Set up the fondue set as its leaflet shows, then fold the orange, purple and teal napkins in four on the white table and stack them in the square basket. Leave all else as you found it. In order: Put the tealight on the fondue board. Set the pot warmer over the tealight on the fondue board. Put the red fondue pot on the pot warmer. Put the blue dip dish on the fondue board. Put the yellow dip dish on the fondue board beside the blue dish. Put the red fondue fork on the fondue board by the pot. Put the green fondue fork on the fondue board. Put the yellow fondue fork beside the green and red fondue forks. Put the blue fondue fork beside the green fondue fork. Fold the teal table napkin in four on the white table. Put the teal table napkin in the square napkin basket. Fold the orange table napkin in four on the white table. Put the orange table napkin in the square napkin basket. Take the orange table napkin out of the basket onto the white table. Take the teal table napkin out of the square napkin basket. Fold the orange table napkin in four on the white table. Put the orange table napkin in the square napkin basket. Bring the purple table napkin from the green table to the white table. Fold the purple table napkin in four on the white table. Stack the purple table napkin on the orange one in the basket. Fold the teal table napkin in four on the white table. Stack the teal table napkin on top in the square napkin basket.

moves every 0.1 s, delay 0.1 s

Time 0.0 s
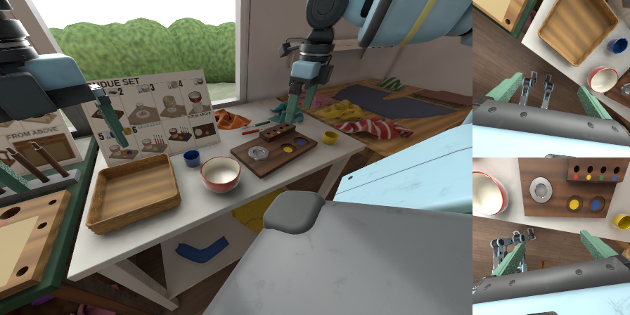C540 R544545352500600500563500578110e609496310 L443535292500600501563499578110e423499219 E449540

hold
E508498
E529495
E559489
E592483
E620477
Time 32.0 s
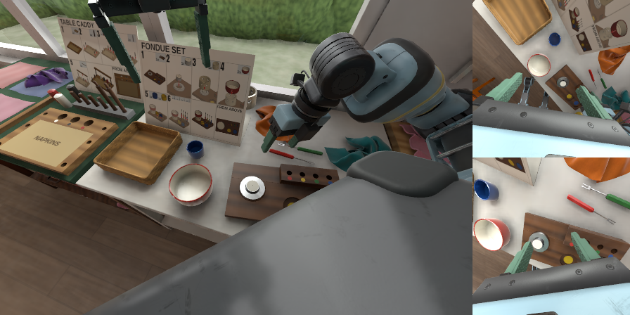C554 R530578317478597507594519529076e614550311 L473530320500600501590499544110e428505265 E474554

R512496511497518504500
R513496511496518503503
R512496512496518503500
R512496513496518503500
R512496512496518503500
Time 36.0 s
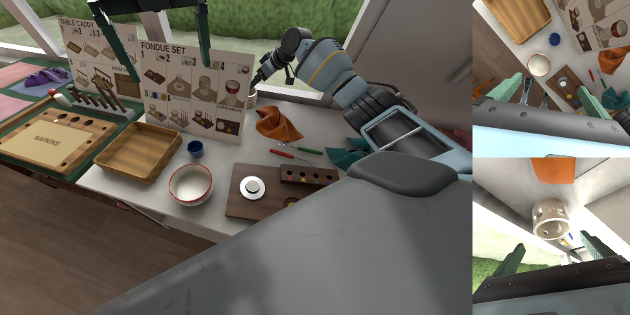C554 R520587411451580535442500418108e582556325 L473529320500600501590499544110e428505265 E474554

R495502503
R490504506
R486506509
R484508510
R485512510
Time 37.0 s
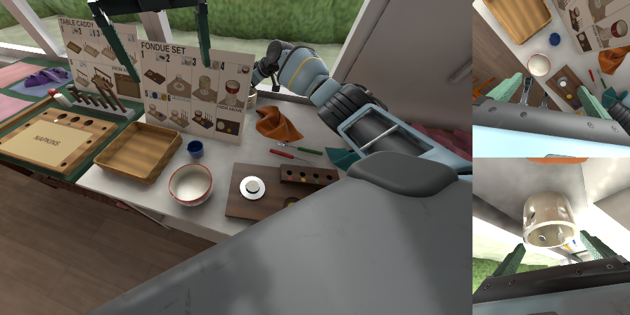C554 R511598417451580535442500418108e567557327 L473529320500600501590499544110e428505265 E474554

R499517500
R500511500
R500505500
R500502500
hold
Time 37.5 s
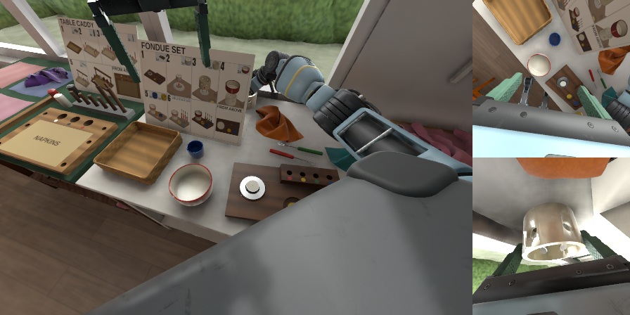C554 R511605417451580535442500418108e565559326 L473529320500600501590499544110e428505265 E474554

hold
R500500500500500500493
hold
hold
R500500500500501500493
hold
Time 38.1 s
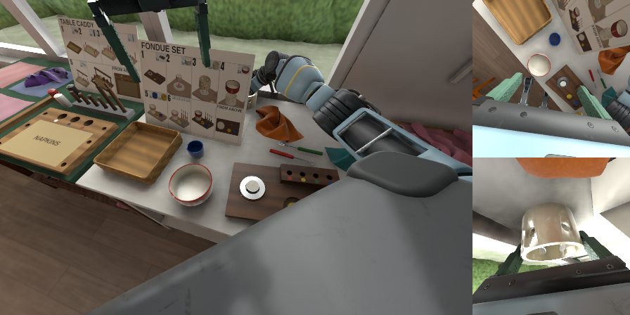C554 R510605417451580535442500418100e565559326 L473529320500600501590499544110e428505265 E474554

R500500500500500500500
hold
R500500500500500500493
R500500500500500500504
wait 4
R500491500
R500480500
R501468500e509485503
R504462498
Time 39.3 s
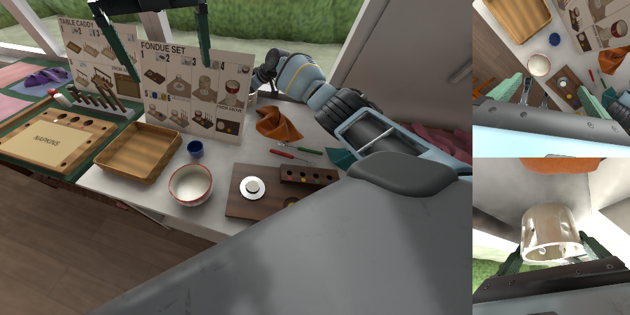C554 R510603417451580535442500419100e566558326 L473529320500600501590499544110e428505265 E474554

R511463495
R519468492
R525472490
R526475486500499500500
R526481480500497500500
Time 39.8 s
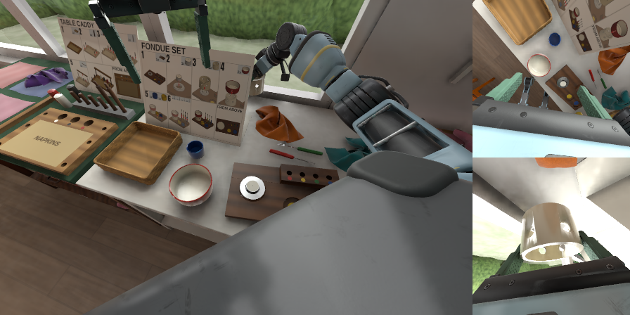C554 R518584414451580535442500419100e578553326 L473530320500600501590499544110e428505265 E474554

R525486475500494500500
R524490471499492500500
R521493469499491500500
R519495466500490501500e536500484
R518496465500490501500
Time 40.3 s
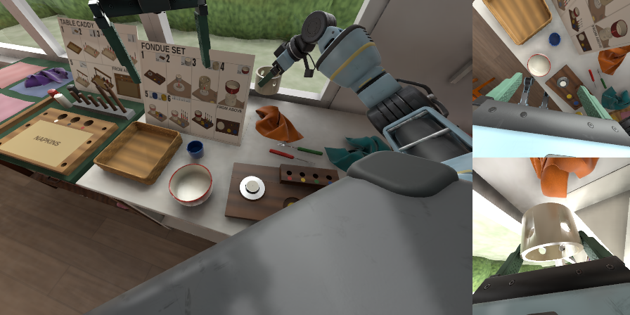C554 R531577401448580530451500413100e596555320 L473530320500600501590499544110e428505265 E474554

R517496464500491500500
R515496463500492500500
R513497462499491500500
R511498462499491500500
R508499461500489500500
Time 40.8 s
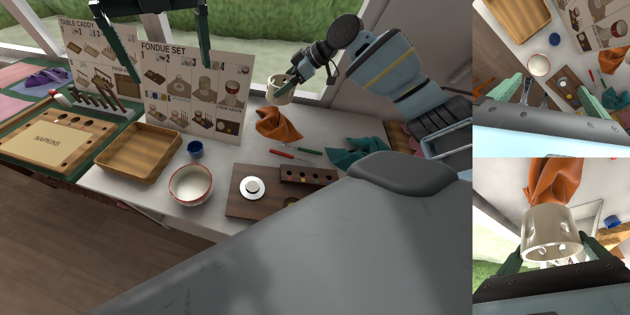C554 R539575381444580521465500406100e614553310 L473530320500600501590499544110e428505265 E474554

R504499460500487501500
R499499460499485501500
R495500459499484500500
R492501460500484500500
R489501461500484501500
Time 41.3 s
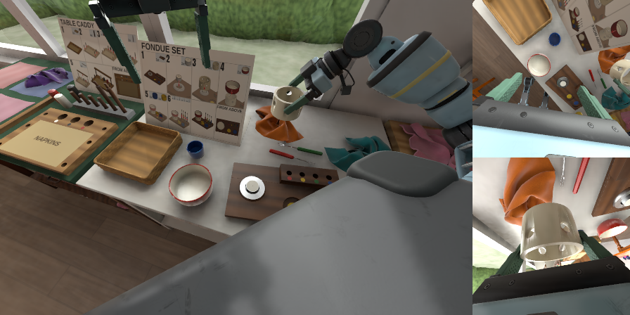C554 R541575360440580507489500401100e625550302 L473530320500600501590499544110e428505265 E474554

R486501462500485501500
R484501462500485500500
R484502463500485500500e498500502
R483502463499485500500e496502504
R483502464499485500500
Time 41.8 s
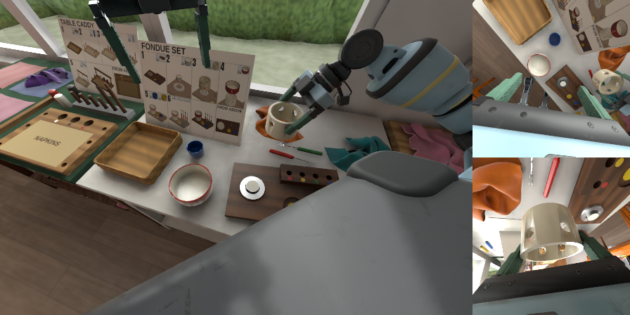C554 R533576339441580490517500401100e626549300 L473530320500600501590499544110e428505265 E474554

R483502464500485500500
R483502464500486500500
R482503464500486500500
R482504466500486501500
R481506466499487501500
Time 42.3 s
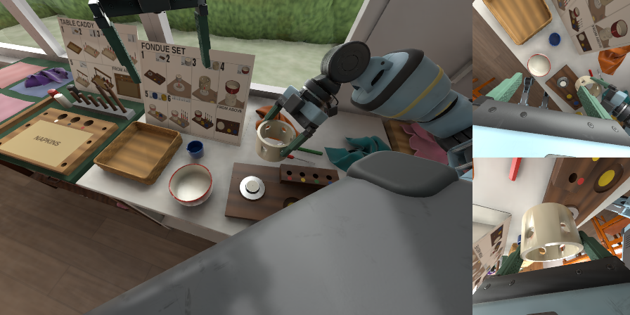C554 R524578320446580475543500410100e622553303 L473530320500600501590499544110e428505265 E474554

R481509467499488500500
R481512469500488500500
R482516472500488500500
R485520477500490500500
R490520485500494500500
